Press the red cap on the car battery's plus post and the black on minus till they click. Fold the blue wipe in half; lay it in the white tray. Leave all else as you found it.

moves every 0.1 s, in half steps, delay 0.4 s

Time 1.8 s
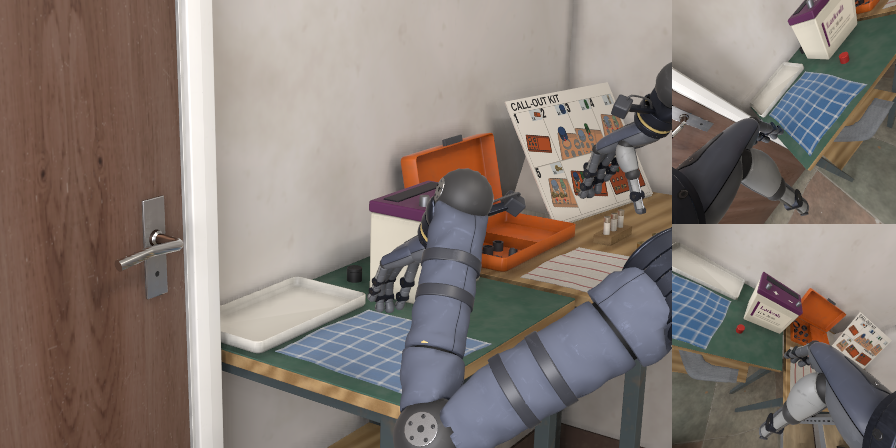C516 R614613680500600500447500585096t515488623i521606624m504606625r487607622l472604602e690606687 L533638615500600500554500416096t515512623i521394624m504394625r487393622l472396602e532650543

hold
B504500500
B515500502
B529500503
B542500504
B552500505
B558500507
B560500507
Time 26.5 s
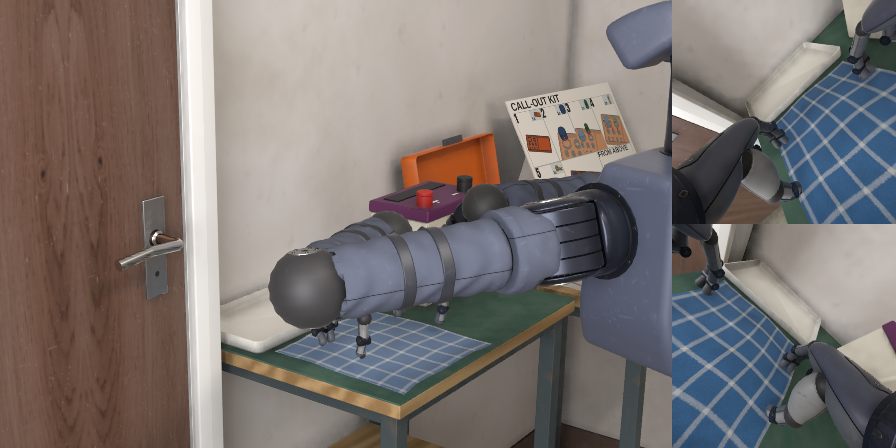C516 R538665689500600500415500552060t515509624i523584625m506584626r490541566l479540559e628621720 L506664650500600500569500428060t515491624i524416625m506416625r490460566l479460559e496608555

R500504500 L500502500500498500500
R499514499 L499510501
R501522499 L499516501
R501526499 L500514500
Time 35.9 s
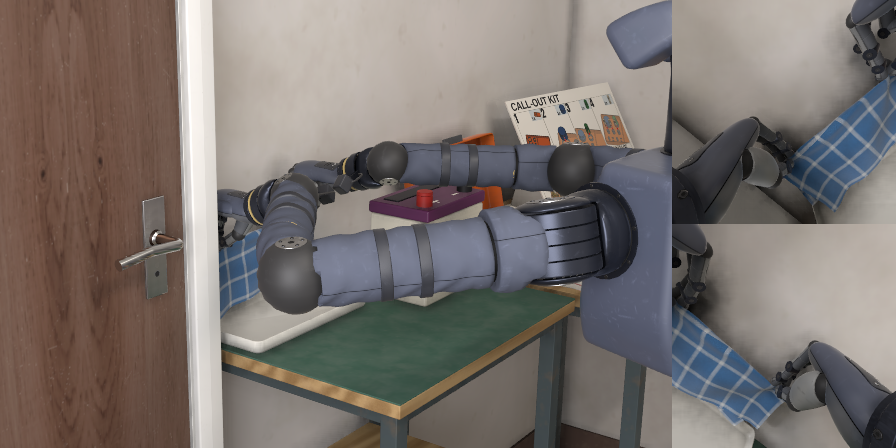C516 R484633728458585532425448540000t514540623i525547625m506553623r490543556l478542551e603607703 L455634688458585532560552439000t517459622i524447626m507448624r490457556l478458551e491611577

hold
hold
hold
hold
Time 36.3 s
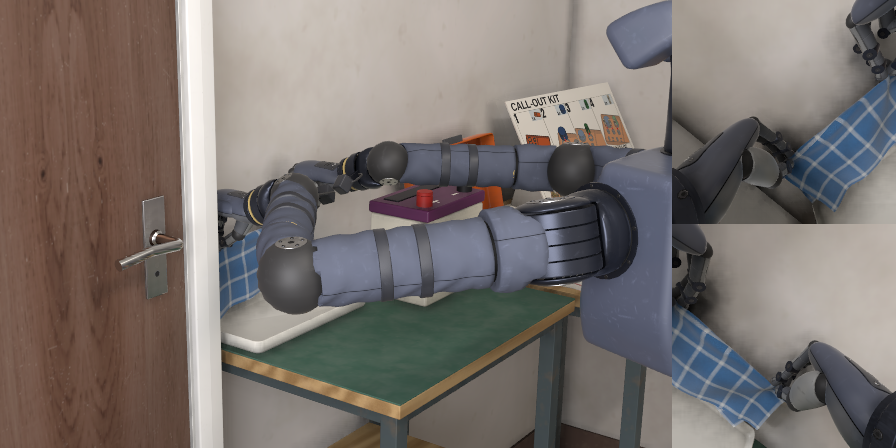C516 R484633728458585532425448540000t514540623i525547625m506553623r490543556l478542551e603607703 L455634688458585532560552439000t517459622i524447626m507448624r490457556l478458551e491611577

hold
R501502501 L500502500
R501518501 L503518500
R503538500499500501500 L506536497
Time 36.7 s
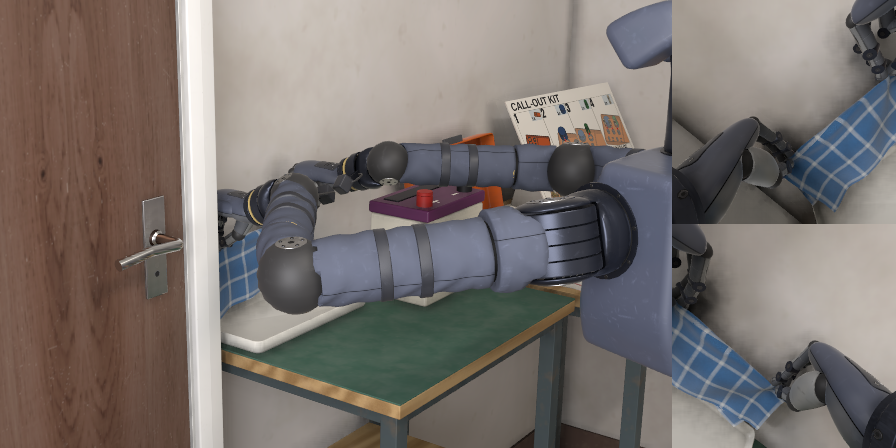C516 R484633728458585532425448540000t514540623i525547625m506553623r490543556l478542551e603607703 L455634688458585532560552439000t517459622i524447626m507448624r490457556l478458551e491611577

R513554490 L517552489
R527560479 L530558480
R539560471e536536529 L540558470
R545558466 L545556466e505506470
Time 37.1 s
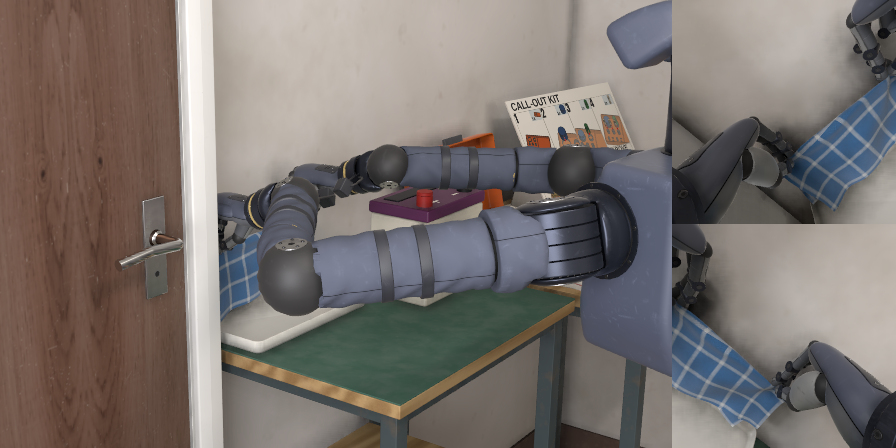C516 R484635728458585532425448540000t514540623i525547625m506553623r490543556l478542551e603607703 L455637688458585532560552439000t517459622i524447626m507448624r490457556l478458551e491612577

R546558464 L545558466
R543558467 L545558469
R542554468 L542552468
R540546470 L539542471
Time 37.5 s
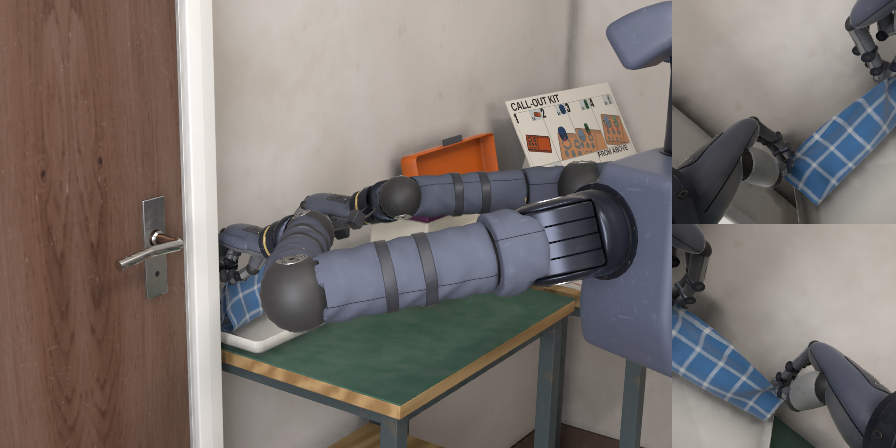C516 R490648724458585532425447541000t514540623i525547625m506553623r490543556l478542551e608615707 L462649683458585532560552439000t517459622i524447626m507448624r490457556l478458551e492615573

R535534473 L533532474
R527524479 L527524479
R516512488 L516514488
hold
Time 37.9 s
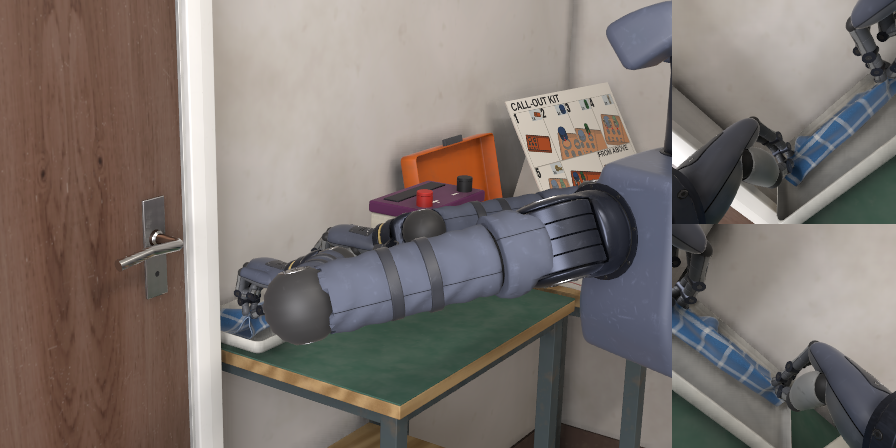C516 R500660717458585532425447541000t514540623i525547625m506553623r490543556l478542551e616624711 L471661676458585532560552439000t517459622i524447626m507448624r490457556l478458551e493617567

R500500500
R499500501
Rm499496499e499492501 Lt500490496
R497498503t502508497i498499499m499501500r500499502l500499501 L497496503t499496498i498504498m499501498r500501502l500501501
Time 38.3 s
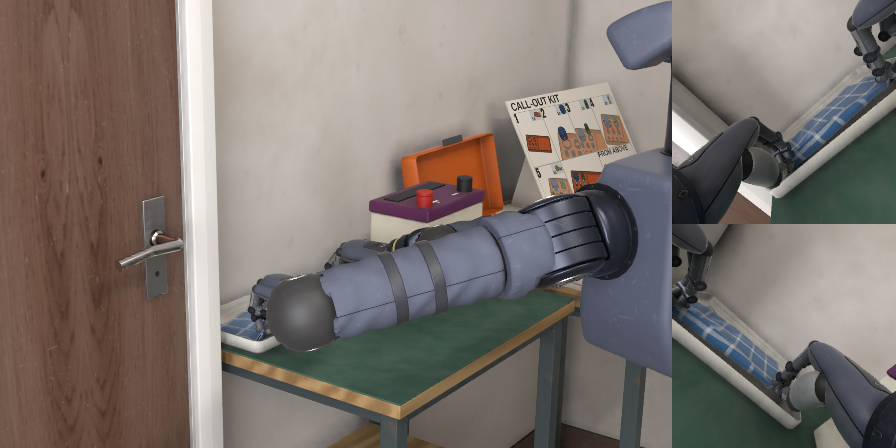C516 R504664713458585532425447541000t514540623i525547625m506553623r490543556l478542551e620629713 L476665673458585532560552439000t517459622i524447626m507448624r490457556l478458551e494619565

R496496504t502495500i500511502m500509501r500499503l501499503 L496496504t499507501i500493500m500491500r500501504l501503503
R494496506t502486501i501519501m501515502r500498508l501498507 L494494506t498515502i500485500m500484501r500504507l501503508
R496490504t502495501i500509500m501503502r500498507l501498506 L494492506t498509502i500493500m500492501r500502507
R504480496t500491501i499512498m500505501 L503480497t499511501i500490500m500490501r500501505l500500505
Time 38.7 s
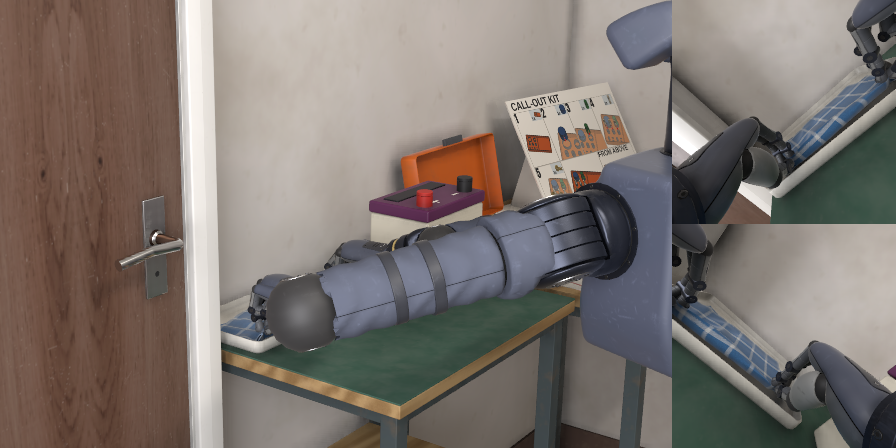C516 R504664713458585532425448541000t514540623i525547625m506553623r490543556l478542551e620628713 L476665673458585532560552439000t517459622i524447626m507448624r490457556l478458551e494619565

R516468488t500488500i499515499m500510500r500500502l500500502 L516468488t500511500i500490500m500490500r500499503
R523454484i500514500r500500502 L523454481r500500502
R527444482l500500501e512470519 L526444478
R530430482e516460523 L525430477
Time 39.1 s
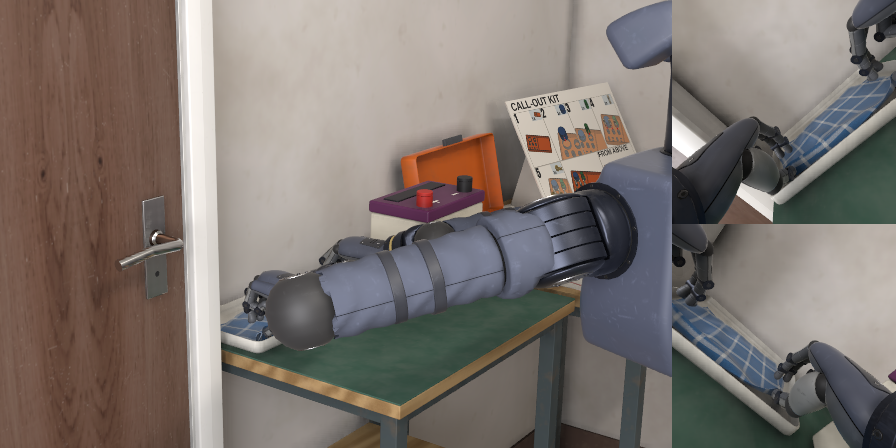C516 R503663714458585532425448541014t515532624i524559625m507563626r490540564l479539558e619627713 L474663674458585532560552439019t515470624i524436625m506436625r490460564l479461558e494618565

R533420485e519456523 L523420472
R534410487e516452520 L523410469
R534410487e519448520 L522410471
R527430491e512462513 L516430476
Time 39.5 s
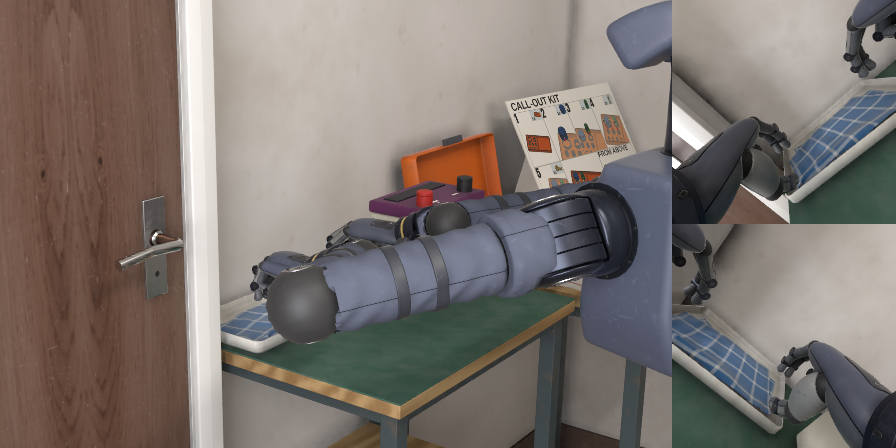C516 R508652710458585532425448541039t515520624i524574625m507574625r490540566l478539559e622623716 L479653670458585532560552439039t515480624i524426625m506426625r490460566l479461560e494615562

R517452495e507472507 L510454485
R507478499e503488503 L503478494
hold
L500498500
